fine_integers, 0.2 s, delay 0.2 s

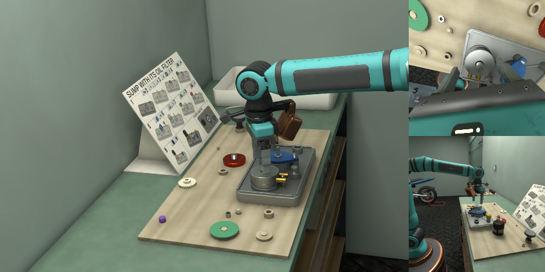R 603 -133 119, 0 0 -100, 39 -92 0, 85. Camera 385 1150 788, 25 -88 -41, -97 -23 -10
60251,-13295,11915,30768,6301,-52,8473

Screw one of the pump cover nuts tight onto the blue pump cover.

62828,-9675,12768,24924,19097,-75,4892
